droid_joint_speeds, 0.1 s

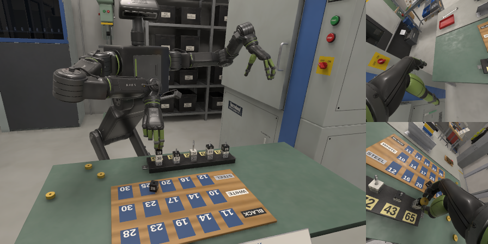R joints 84 45 -99 133 46 -104 123, 396 -184 107, 1 0 -100, 82 -57 0, 18, tips 13 30 124, 23 64 125, 6 62 124, -10 43 56, -22 42 51. L joints 93 64 -62 103 76 -90 35, 501 329 336, 0 0 -100, -100 0 0, 96, tips 15 12 123, 21 -106 124, 4 -106 125, -13 -107 122, -28 -104 102. Torso joints 351. Base. Camera 994 -673 480, -65 68 -34, 71 70 3

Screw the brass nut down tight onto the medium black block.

[0.15, 0.04, -0.15, 0.07, 0.00, 0.14, -0.05, 0.79, -0.002, -0.028, 0.000, 0.002, 0.026, 0.001, 0.000, 0.024, 0.002, 0.000, 0.000, 0.000, 0.000, 0.000, 0.000, 0.01, 0.00, 0.00, 0.00, 0.00, -0.01, 0.00, 0.00, 0.000, 0.000, 0.000, 0.000, 0.000, 0.000, 0.000, 0.000, 0.000, 0.000, 0.000, 0.000, 0.000, 0.000, 0.000, -0.004, 0.000, 0.000, 0.00]
